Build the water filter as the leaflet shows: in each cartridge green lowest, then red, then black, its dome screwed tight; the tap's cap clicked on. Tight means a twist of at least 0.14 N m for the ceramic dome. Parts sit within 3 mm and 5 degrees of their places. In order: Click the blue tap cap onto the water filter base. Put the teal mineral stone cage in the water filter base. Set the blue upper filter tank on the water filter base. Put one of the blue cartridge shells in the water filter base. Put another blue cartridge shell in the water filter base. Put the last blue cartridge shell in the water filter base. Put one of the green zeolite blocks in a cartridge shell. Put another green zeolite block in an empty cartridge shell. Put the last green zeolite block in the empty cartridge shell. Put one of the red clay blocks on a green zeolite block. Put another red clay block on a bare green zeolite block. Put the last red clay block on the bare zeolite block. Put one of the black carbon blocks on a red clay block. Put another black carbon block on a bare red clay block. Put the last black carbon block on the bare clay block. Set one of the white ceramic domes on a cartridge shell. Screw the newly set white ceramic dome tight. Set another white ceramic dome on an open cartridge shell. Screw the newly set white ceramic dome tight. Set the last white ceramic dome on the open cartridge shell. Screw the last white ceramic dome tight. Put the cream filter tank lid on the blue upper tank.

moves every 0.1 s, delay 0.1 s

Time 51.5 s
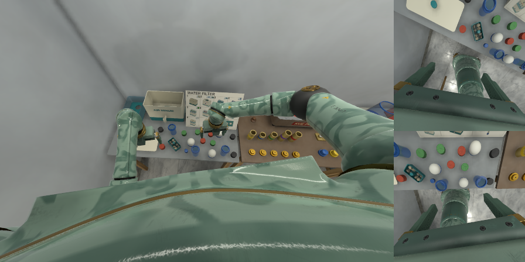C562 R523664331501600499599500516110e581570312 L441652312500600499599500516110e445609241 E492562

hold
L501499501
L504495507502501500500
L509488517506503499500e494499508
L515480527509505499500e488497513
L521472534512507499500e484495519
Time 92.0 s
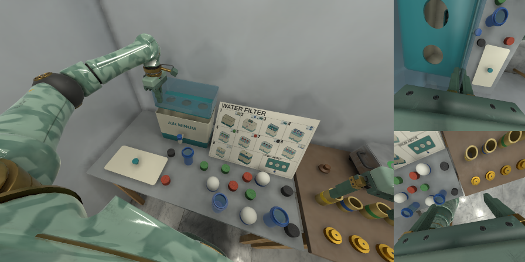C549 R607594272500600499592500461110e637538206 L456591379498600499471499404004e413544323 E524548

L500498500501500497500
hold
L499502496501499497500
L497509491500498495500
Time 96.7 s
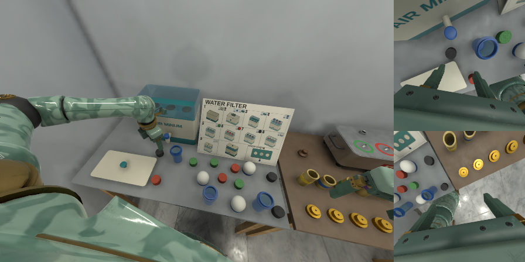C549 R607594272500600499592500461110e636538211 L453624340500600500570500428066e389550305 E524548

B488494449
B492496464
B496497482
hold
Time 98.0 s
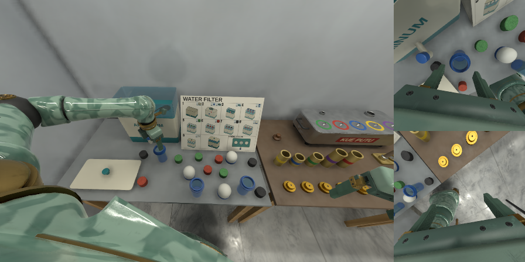C549 R607594272500600499592500461110e637538207 L453625340500600500570500428066e392550307 E524548

L501519501
L500517500
L500513500
L499507500
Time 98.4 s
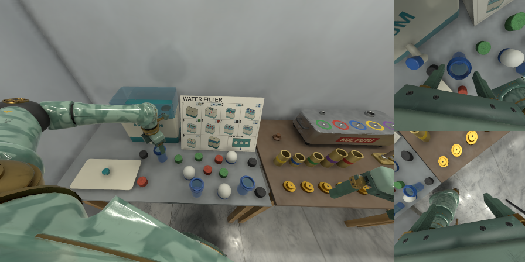C549 R607594272500600499592500461110e637538207 L453633341500600500570500428066e394553308 E524548

hold
hold
hold
hold
L500499500500500500460
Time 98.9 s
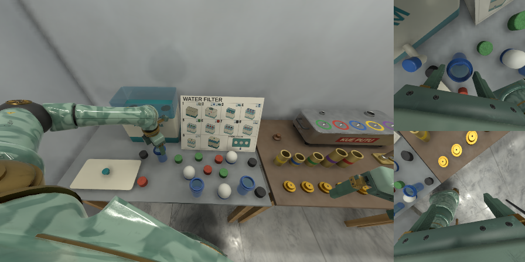C549 R607594272500600499592500461110e636538207 L453635341500600500570500428066e394554308 E524548

L500500500500500500460
L500500499500500500460
L500500499500500500490
L500498500500500500490
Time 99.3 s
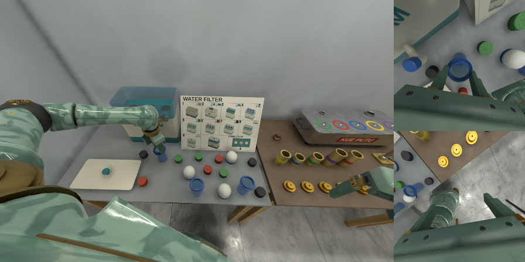C549 R607594272500600499592500461110e636538207 L453635341500600500570500428048e394554308 E524548

L499486501500500500490
L497470503500499500500
L495454505500498500500
L493444508500498500500
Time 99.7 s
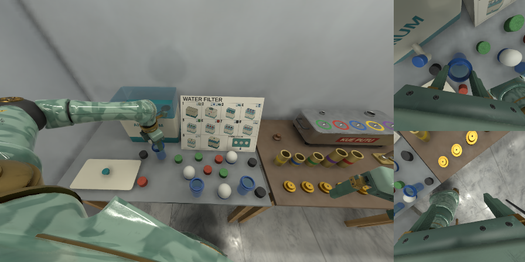C549 R607594272500600499592500461110e636538207 L452627341500600500570500429048e393552307 E524548

L491439510500497500500
L490437511499497500500
L490437511499497500500
L490437512500497501500
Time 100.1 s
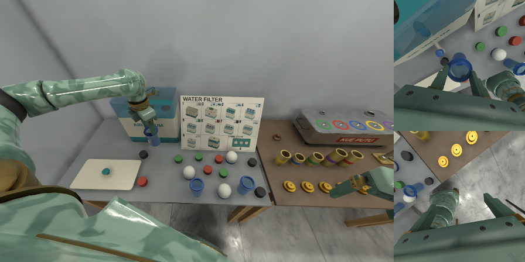C549 R607594272500600499592500461110e637538207 L449602346501600500573500432048e389543305 E524548

L490436512500496501500
L490436512500496500500
L490436512500496500500
L488437513500496501500
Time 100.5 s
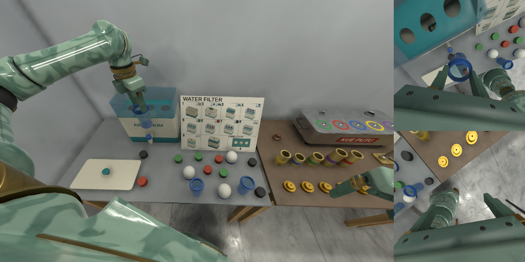C549 R607594272500600499592500461110e636538207 L445575351501600500577500436048e389537305 E524548

Re500501500 L484440519499496501500e511473508
L480446526500496500500e512469506
L472460536500496500500e512471505
L465478543500496500500e514477507
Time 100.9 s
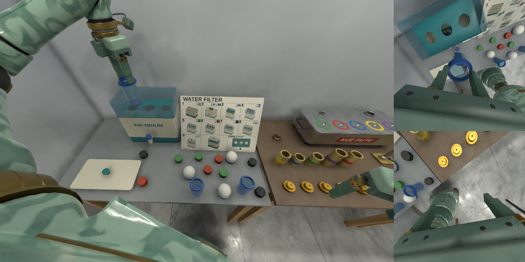C549 R607594272500600499592500461110e636539207 L437552360501600500580499440048e393526309 E524548

L461499547501496500500e514490510
L461516548502497501500
L465533543501497501500
L471545535501497501500
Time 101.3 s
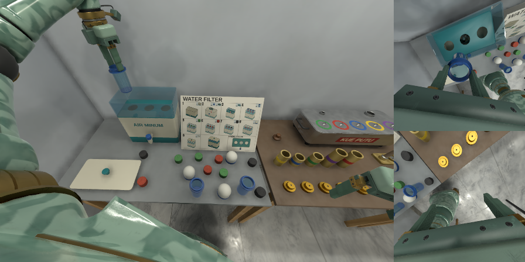C549 R607594272500600499592500461110e637538207 L421553378501600499583499444048e399521313 E524548

L480553524501497501500
L489554513501497501500
L495546506
L498534502501499500500
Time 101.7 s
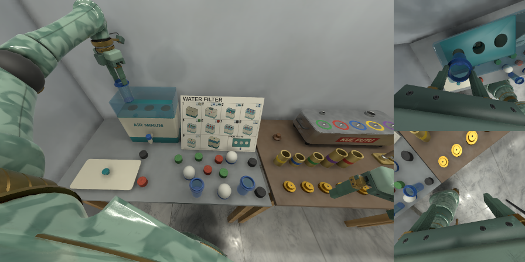C549 R607594272500600499592500461110e637538206 L414574387500600499585500448048e402530317 E524548

L499518500
L500506499
hold
hold
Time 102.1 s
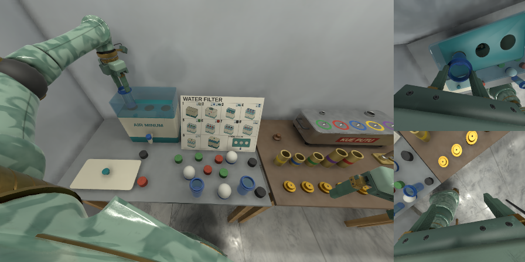C549 R607594272500600499592500461110e637538207 L414581387500600500585500448048e401534316 E524548

L499504499501500499500
L499508499
L499511499
L500513500501500500500
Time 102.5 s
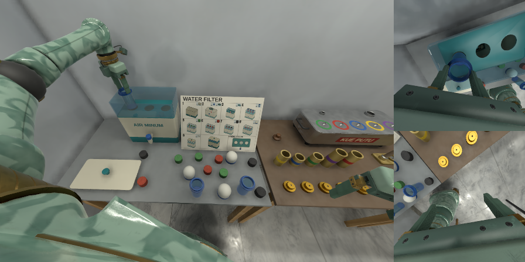C549 R607594272500600499592500461110e637538207 L414583387501600501585500448048e400534315 E524548

L501518500
L501523499
L500528500
L500530500
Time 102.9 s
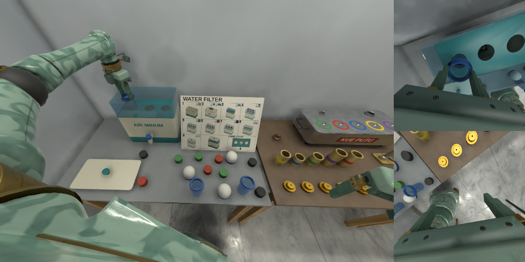C549 R607594272500600499592500461110e637538207 L414592387501600502585500448048e399537315 E524548

L500528500
L500523499
L499518499
L500513499
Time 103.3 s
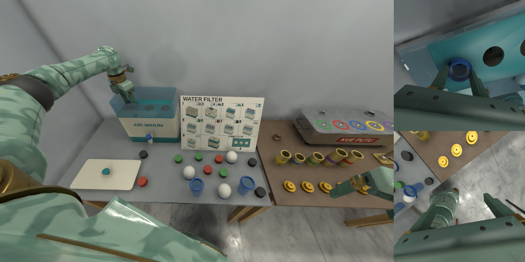C549 R607594272500600499592500461110e637538206 L414603387501600501585500448048e400542315 E524548

L500507500
hold
hold
hold
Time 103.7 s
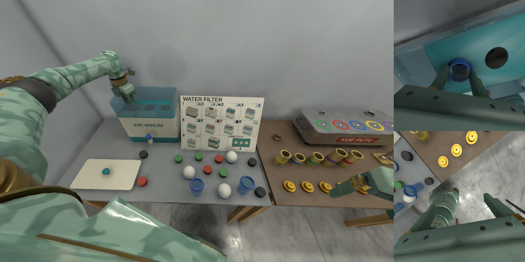C549 R607594272500600499592500461110e636538207 L414605387501600502585500448048e400543315 E524548

L500500500500500500512
hold
hold
L499499499
L499491499
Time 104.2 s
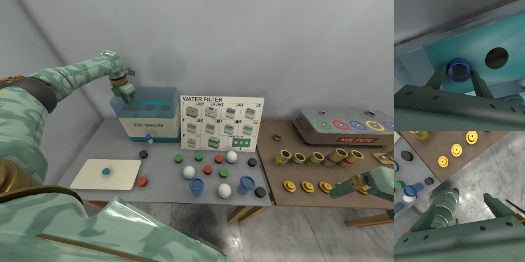C549 R607594272500600499592500461110e636538206 L414606387501600501585500448060e400543315 E524548

L500478499500499500500
L502463497
L506451493500499500500
L514449484500498500500
